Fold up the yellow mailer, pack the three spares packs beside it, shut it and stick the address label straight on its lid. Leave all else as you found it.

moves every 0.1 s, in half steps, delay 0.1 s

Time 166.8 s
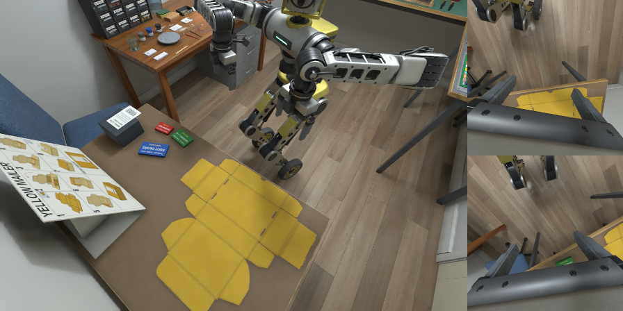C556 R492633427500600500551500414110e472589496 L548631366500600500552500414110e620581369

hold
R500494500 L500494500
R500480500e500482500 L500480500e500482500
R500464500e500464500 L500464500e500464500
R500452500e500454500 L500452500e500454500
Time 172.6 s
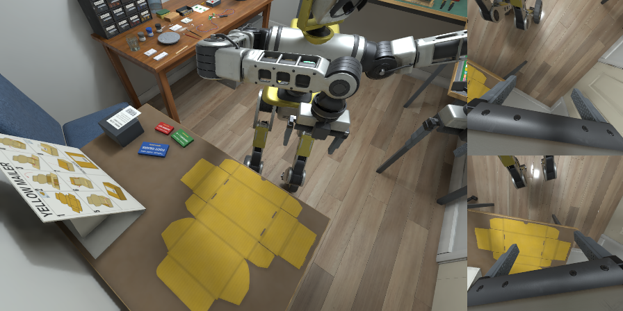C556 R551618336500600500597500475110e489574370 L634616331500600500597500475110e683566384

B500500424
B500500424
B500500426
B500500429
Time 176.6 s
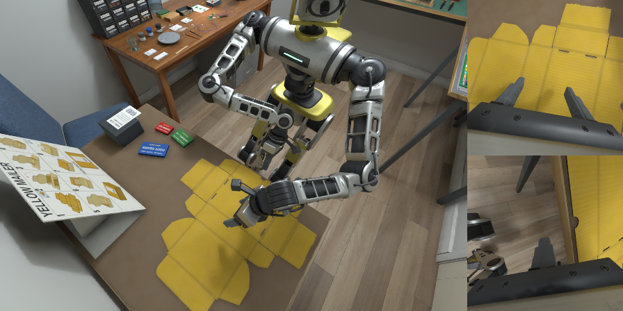C556 R533681355477590463446456428000e481625406 L503662303451587510554520582080e594636323

R502500498 L502520498
R503500496 L501538496
L501546496
L501544496
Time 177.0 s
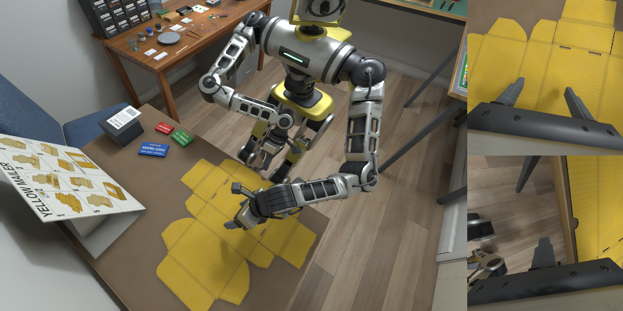C556 R534681354477590463446456428000e482625406 L503668302451587510554521582080e594639324

L500528498500500498500
L502510502502500498500
L509510514507502493500
L520514531515504489500
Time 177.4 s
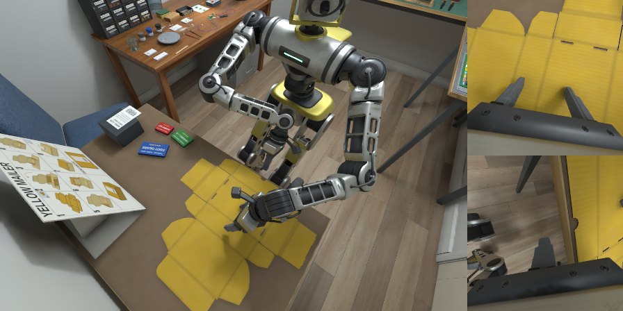C556 R534681354477590463446456428000e482625406 L504671303452587512554519582079e594640325

L527516540517506485500
L527516538517506487500
L517514526510504492500
L508510512
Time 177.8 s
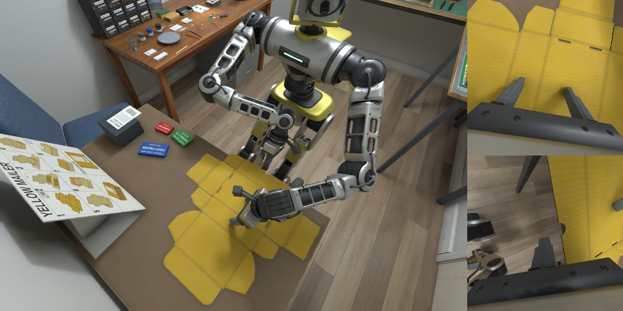C556 R534681354477590463446456428000e482625406 L508673309460589523558505581079e595640325

hold
L504508503500500498500
R498498498 L502510502
R490494490 L502514502
R484490480 L502520502
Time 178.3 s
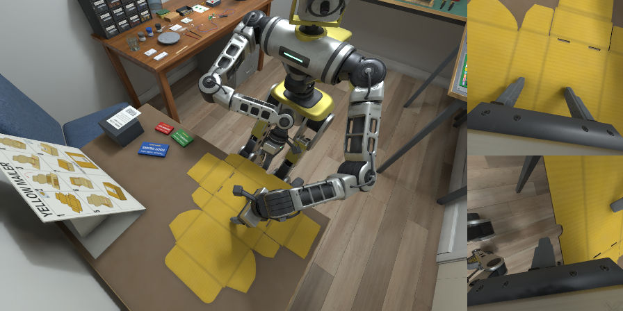C556 R534681354477590463446456428000e482625406 L509673310461589524558504581080e595640325

R485476483499500496500 L502522502
R492460488498498489500
R495452485494496478500
R491450476490494467500
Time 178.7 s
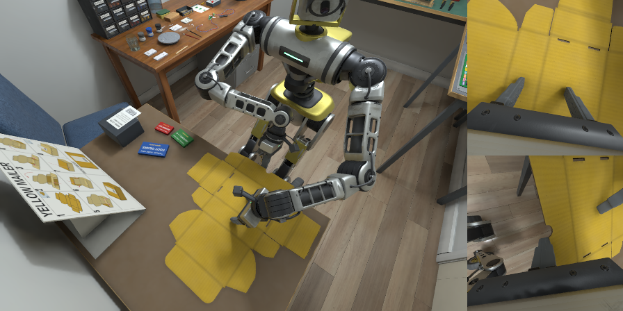C556 R531675351482591462445459428000e479623407 L509673310461589525558503581080e594640325

R484450466486490458500
R478456457485490454500
R471466451486492458500
R466476446488494469500
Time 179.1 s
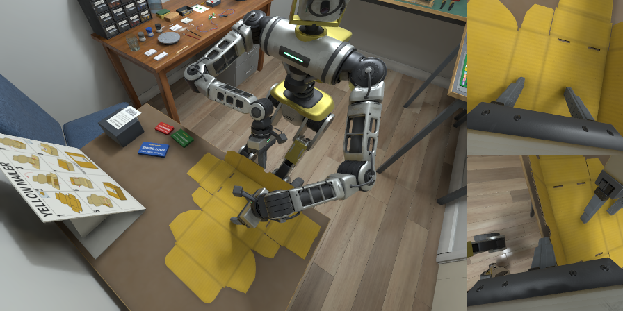C556 R529665345514588454439471426000e468623417 L509673310461589525558503581080e594640325

R464492448493498482500
R463504450498500491500
R466518454
R471524461
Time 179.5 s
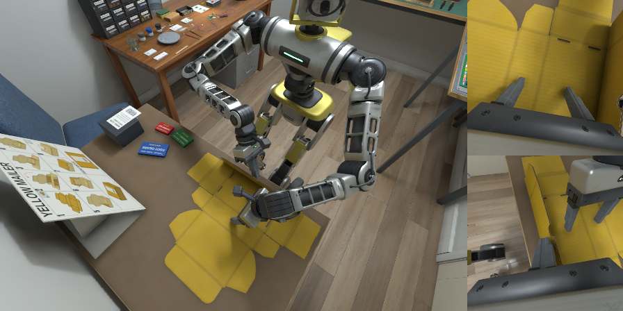C556 R522664335525584451437476426000e466624421 L509673310461589525558503581080e594640325

R482518476
R493504493
R505484515
R517468538500500502512
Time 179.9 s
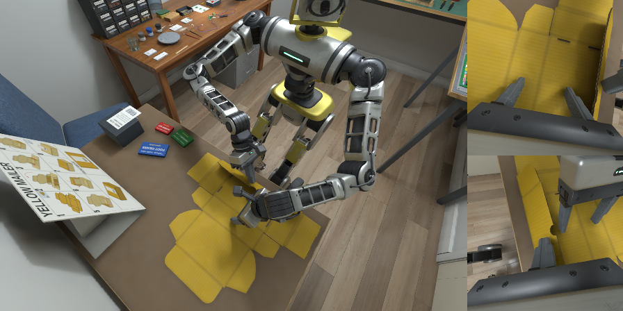C556 R520666333526584451437476426000e467624420 L509673310461589525558503581080e594640325

R521466557500500508500
R520468563502502519540
R498466561507504536533
R476462550511504545500
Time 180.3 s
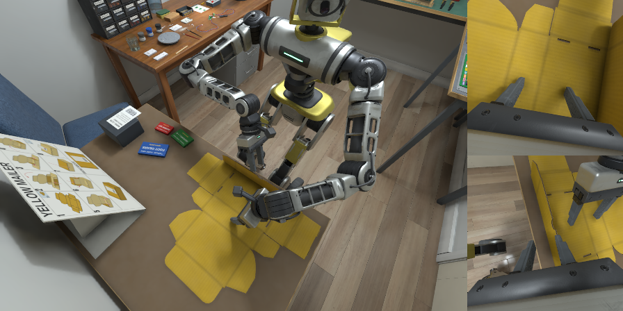C556 R523658345517586452439470426045e463621422 L509673310461589525558503581080e594640325

R478476528508502532500
R490492508503500513500
hold
hold
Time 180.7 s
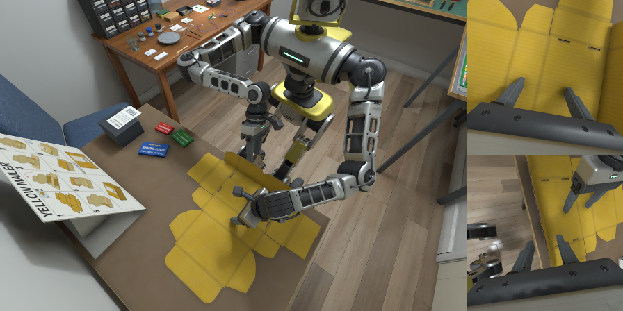C556 R520654350499589455445462426045e463612419 L509673310461589525558503581080e594640325

R500502500
hold
R499514494
R500536482500500502500
R501552474498500502500
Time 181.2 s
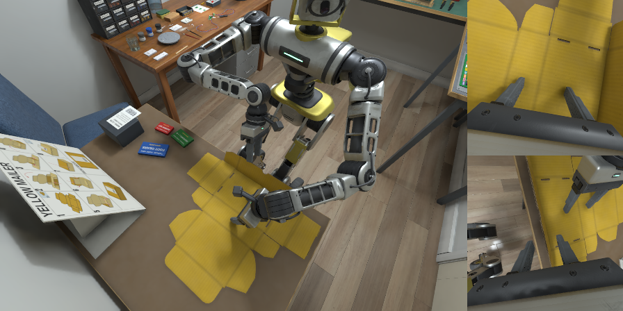C556 R520656349499589455445462425045e464613418 L509673310461589525558503581080e594640325

R500556471498500502500
R500556471498500502500 L515500497
R500556471498500502500 L538460485
R500542480498500502480 L567430483503500507478
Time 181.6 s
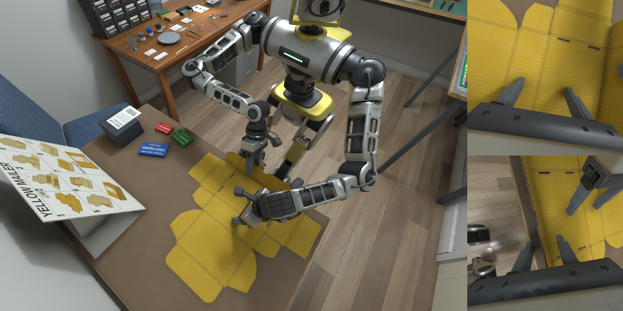C556 R520668343498589454446460426045e467619417 L511672309462589525559502581080e595640325

R502518492 L591432496510502512500e593482492
R500504498498500500466 L606456509513502515465e617488506
L613466517515502517500
L614470519517502518476
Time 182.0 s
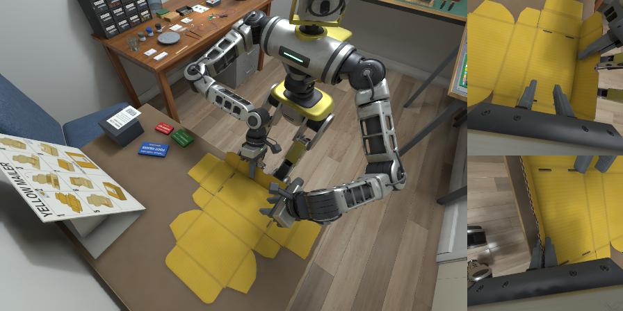C556 R520672341498588453446459427002e469621416 L531660309454583531559502581034e613636324

L614472519519502518500
L605480524515502515491
L588492530510502510500e600450541
L573500533507502507500e577470544
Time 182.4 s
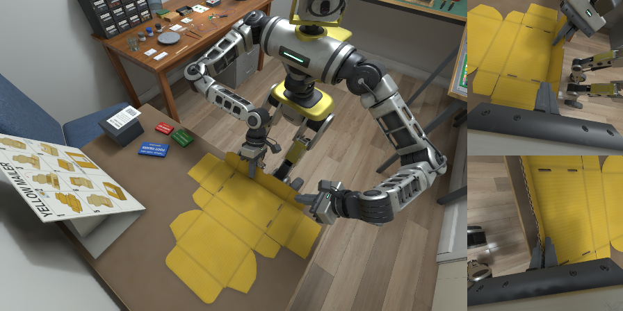C556 R520672341498588453446459427003e468621416 L554655314445573540559501581000e640630331

L553526531e545512548
L527568528504500501500e520538543
L500582510
L479564481
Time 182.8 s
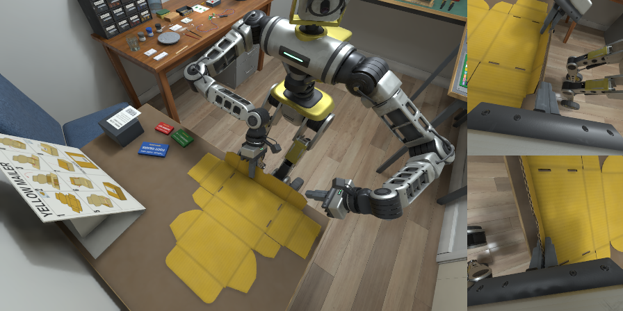C556 R520672341498588453446459427003e468621416 L563664320443571542559500581000e651630341

L463532460
L454504454
L447494461
L437490477
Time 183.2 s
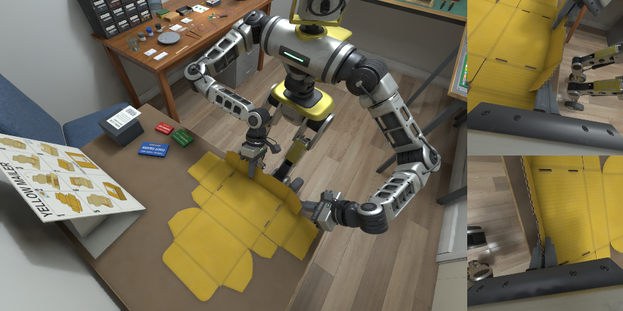C556 R519672341496588453444459428003e469621416 L555668312443570543560500580000e643635336

L432490503
L438492526
L452502545
L466510556
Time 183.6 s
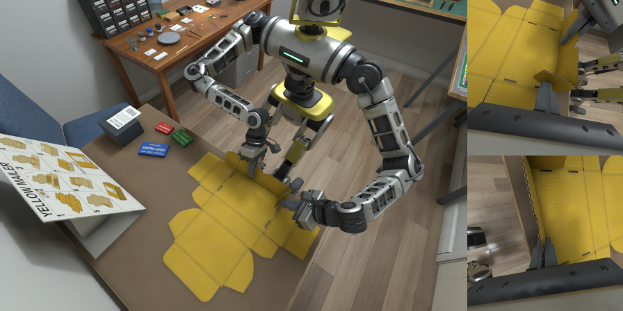C556 R520672341497588452445459427003e468621416 L542667314444571542560500580000e632639332

L480512547
L493506523
L505484497
L516452473
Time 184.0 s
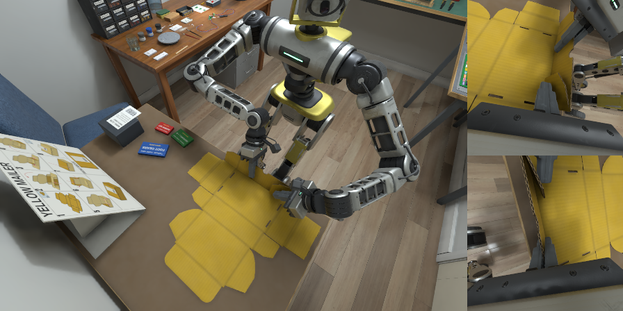C556 R520672341498588452446459427003e468621416 L538668322443571542559500581000e631642334

R496498501500498500500 L528428461
R489492504497492495500 L537420467
R485486505494488491500 L538434473513494497510
R481482504492486488500 L532458474533484490500
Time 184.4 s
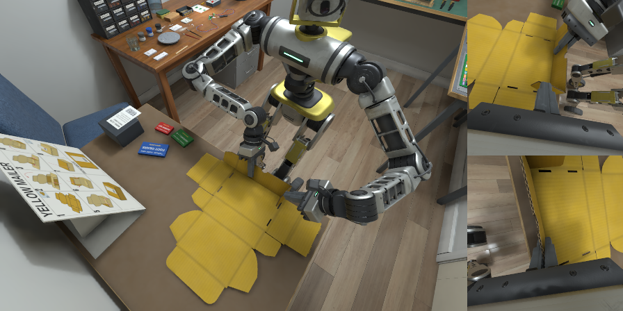C556 R519671342502587451448459425003e467621418 L545653315443570542559499581000e633636330

R478482506493484486500 L526478473550476486507
R476482507493482486500 L524484470554474485500
R476482505493482486500 L524484470555472483509
R478484506493482484500 L524484470555472483500
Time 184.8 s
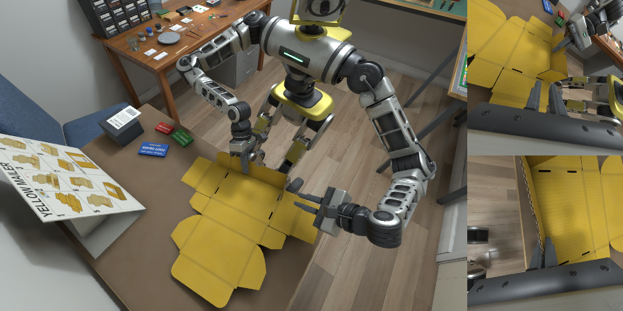C556 R514667343517584448454460421003e460620427 L551648309441559556542464583026e633633328

R479484504493484486500 L524484472555474483509
R479486504495488487500 L524482472552474484500
R485490503496492491500 L524484470552472484508
R494496501499496496500 L523486468554472485500e506484493
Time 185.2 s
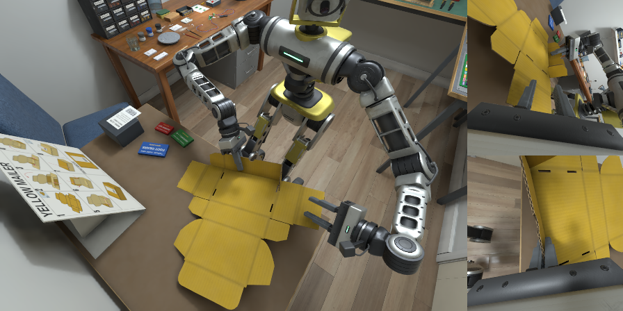C556 R509664344530579447459461418003e456620435 L556644302435542564520428567043e631632327

L508496463552474484507
L490510451546476485500
L466530448533484490500
L445546450515492495500
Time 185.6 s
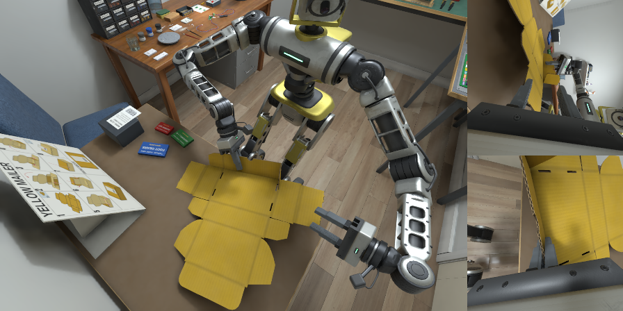C556 R509663344531579447459461418003e455620435 L557644293427526563500407538050e628631325

L439548459
L462528478
L487510493
hold
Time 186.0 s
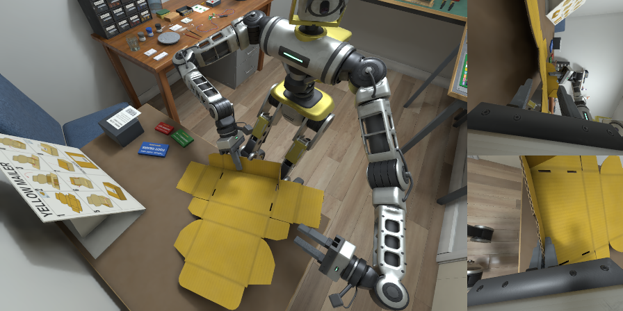C556 R509663344531579447459461417003e455620435 L547652286426524563499406534050e610630320

hold
L465516511502500500500
L432532523505500503500
L421532529
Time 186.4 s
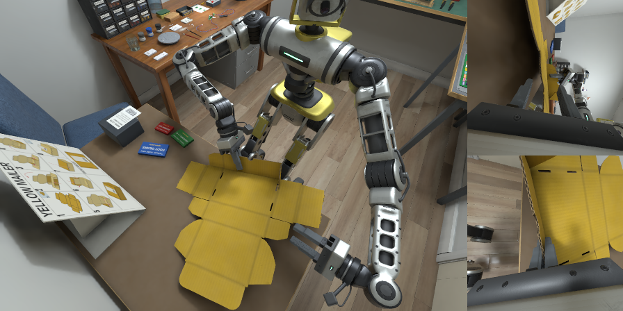C556 R509663344531579447459461417003e455620436 L540655289426522563500405532050e606633321

L427524528
L427518526
L432516525498500498470
L456500516492500488500
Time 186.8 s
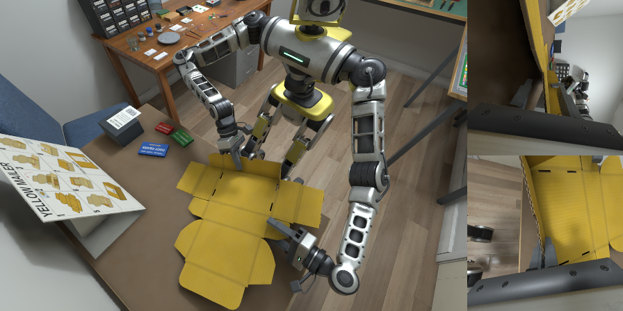C556 R509663344531579447459461417003e455620435 L526659294426522564500405532050e600636322

L484488509488498481461
L497488504491498486500
hold
hold
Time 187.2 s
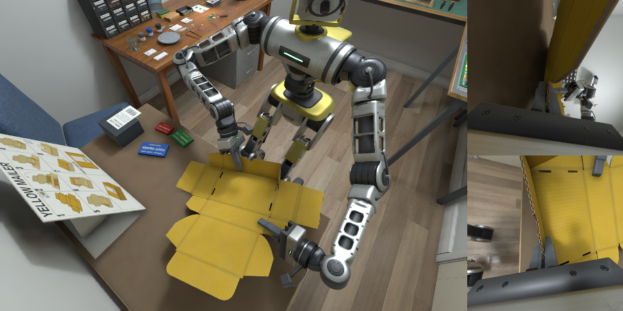C556 R509664344531579448459461417003e456620435 L522657295428532561490408537003e601636322

L500502502498500500500
hold
L500502502496502501500
R505500497498502500500 L498504502487506505500
